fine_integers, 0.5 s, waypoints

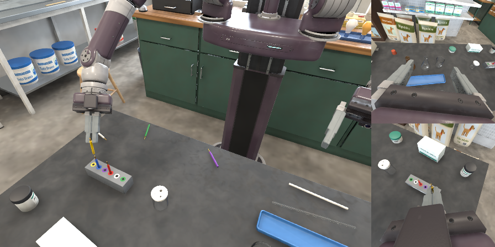R 674 -290 120, 64 32 -70, 58 -80 15, 5. L 560 293 249, 85 -17 -49, -22 -98 -4, 94. Camera 941 133 542, -68 -34 -65, -46 89 1
67440,-29042,11978,-26485,-9479,-11671,472,56036,29317,24919,26319,-3173,15363,9400

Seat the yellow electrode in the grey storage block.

68781,-29593,10238,-25531,-5402,-13492,39,56018,29333,24914,26313,-3160,15361,9400
